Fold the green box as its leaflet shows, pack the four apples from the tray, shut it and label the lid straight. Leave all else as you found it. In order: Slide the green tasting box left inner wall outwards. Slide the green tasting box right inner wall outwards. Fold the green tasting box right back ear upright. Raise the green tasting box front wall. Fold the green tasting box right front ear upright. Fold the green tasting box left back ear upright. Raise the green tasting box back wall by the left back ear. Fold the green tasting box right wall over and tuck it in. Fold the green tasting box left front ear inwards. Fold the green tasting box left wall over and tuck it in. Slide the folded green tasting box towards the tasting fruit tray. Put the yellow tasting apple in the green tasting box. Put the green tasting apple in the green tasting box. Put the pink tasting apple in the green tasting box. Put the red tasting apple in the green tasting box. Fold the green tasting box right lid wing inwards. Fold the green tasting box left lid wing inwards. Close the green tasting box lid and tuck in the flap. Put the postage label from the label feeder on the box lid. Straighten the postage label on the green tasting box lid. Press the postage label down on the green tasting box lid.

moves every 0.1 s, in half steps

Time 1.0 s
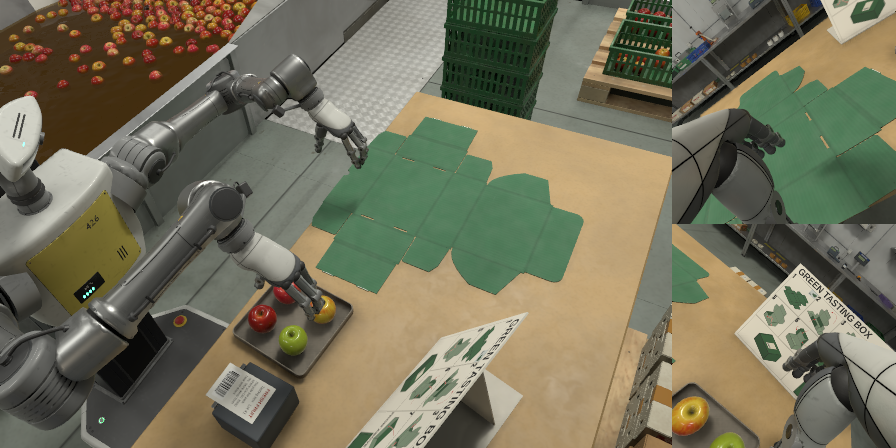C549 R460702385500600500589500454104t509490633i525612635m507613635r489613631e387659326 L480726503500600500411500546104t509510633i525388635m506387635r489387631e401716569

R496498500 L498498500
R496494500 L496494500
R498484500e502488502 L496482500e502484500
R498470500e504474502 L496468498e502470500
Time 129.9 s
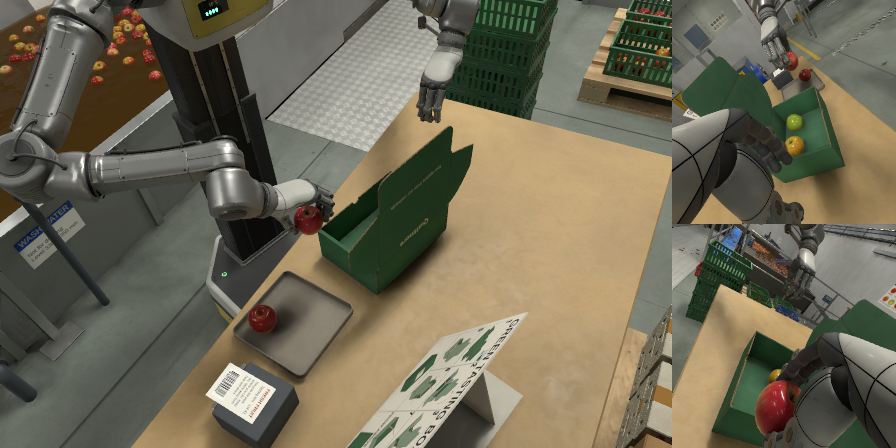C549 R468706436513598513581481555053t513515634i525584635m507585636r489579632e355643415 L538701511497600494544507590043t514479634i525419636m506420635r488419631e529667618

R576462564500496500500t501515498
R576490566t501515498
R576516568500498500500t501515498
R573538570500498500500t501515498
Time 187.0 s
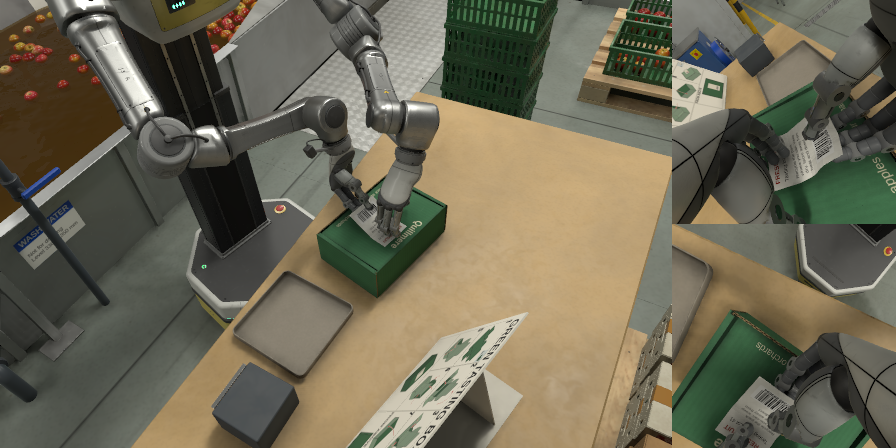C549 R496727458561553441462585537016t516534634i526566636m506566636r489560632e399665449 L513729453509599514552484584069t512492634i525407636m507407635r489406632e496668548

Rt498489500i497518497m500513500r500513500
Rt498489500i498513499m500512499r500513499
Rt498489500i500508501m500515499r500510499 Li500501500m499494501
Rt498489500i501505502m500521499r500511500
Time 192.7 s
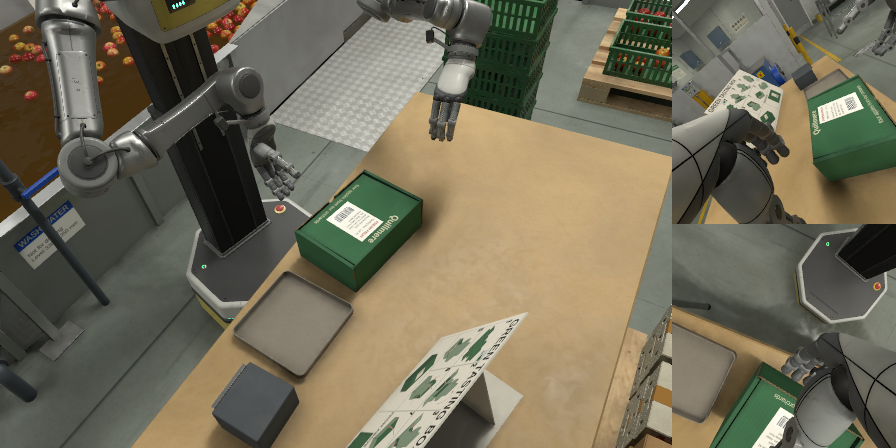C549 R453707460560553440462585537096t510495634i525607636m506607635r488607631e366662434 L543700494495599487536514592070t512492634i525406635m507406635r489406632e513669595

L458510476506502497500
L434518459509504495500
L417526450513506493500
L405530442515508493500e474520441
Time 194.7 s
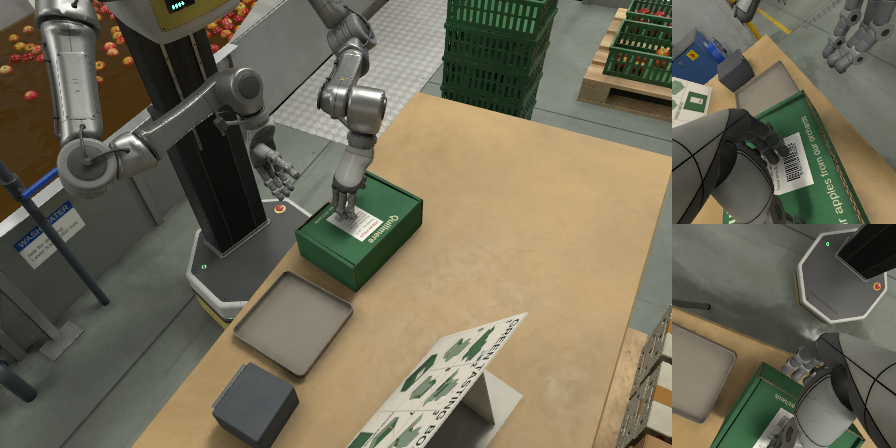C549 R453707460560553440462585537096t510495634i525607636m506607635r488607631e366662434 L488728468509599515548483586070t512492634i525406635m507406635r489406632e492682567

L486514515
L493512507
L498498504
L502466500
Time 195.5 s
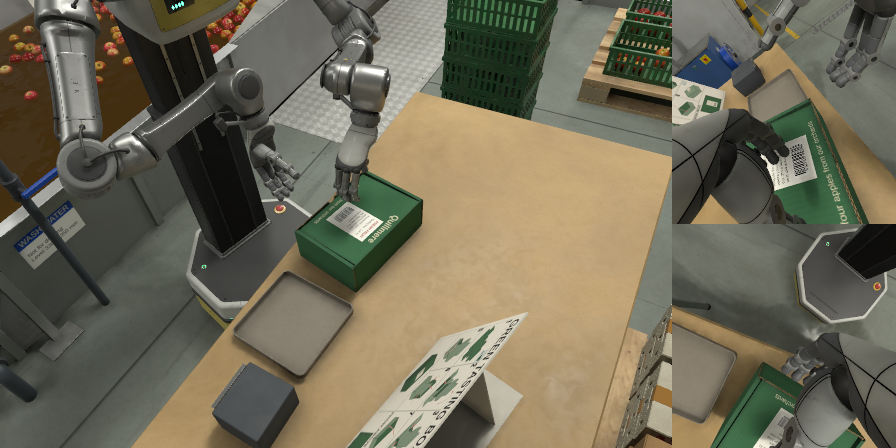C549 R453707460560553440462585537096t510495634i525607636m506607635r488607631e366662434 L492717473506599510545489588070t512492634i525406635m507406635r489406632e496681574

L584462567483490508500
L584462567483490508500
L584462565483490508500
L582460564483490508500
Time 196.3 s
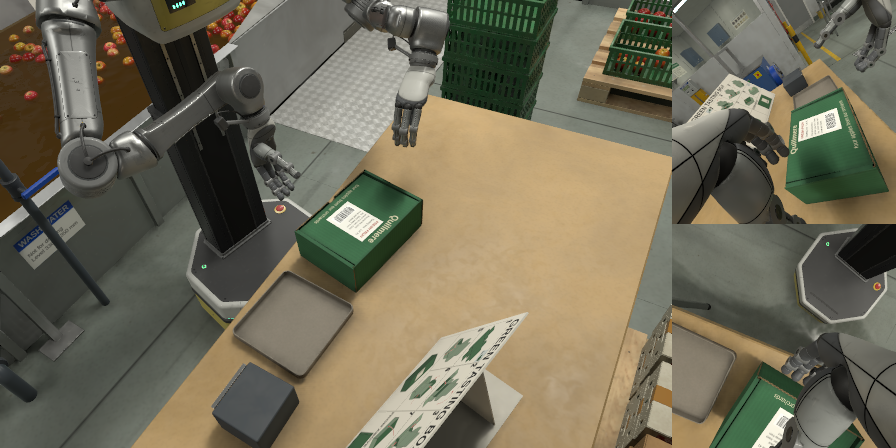C549 R453707460560553440462585537096t510495634i525607636m506607635r488607631e366662434 L523703496495599487533514593070t512492634i525406635m507406635r489406632e504678602

L506496505500498500500
L498498500
hold
hold
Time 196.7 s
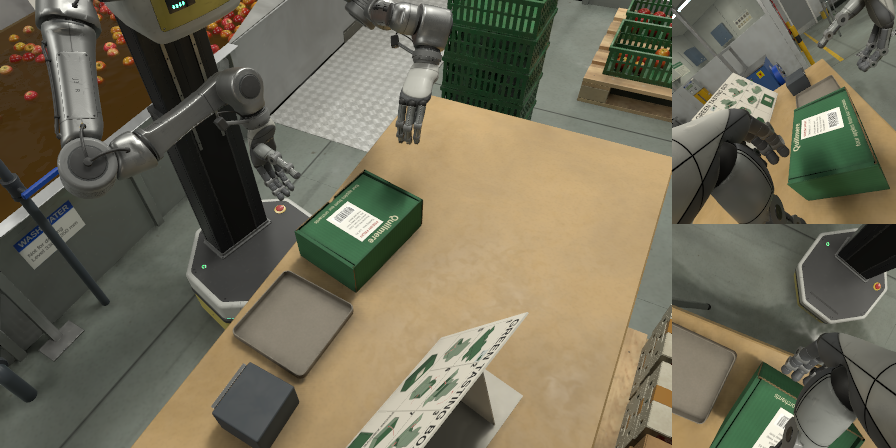C549 R453707460560553440462585537096t510495634i525607636m506607635r488607631e366662434 L525702496495599487532514594070t512492634i525406635m507406635r489406632e504678603

hold
hold
hold
hold
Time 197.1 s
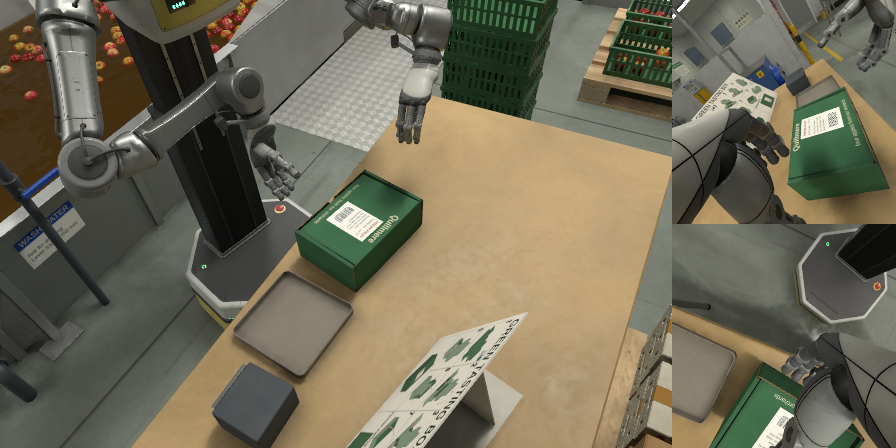C549 R453707460560553440462585537096t510495634i525607636m506607635r488607631e366662434 L525702497495599487532514594070t512492634i525406635m507406635r489406632e504678603

hold
hold
hold
hold
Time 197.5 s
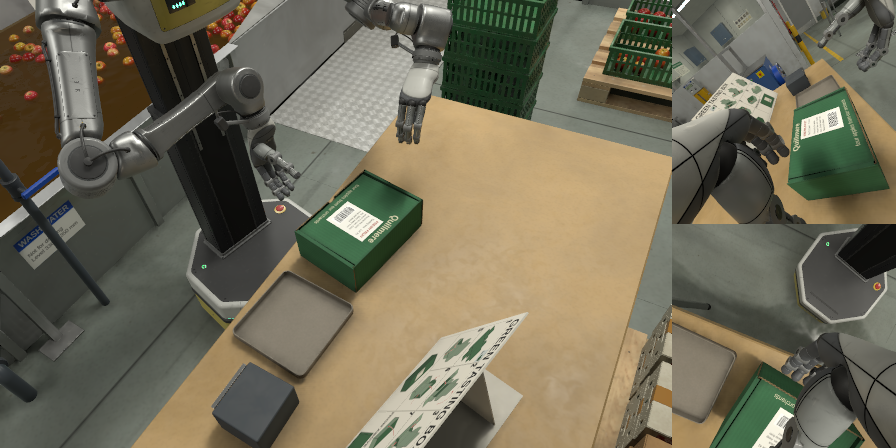C549 R453707460560553440462585537096t510495634i525607636m506607635r488607631e366662434 L525702496495599487532514594070t512492634i525406635m507406635r489406632e504678603

done
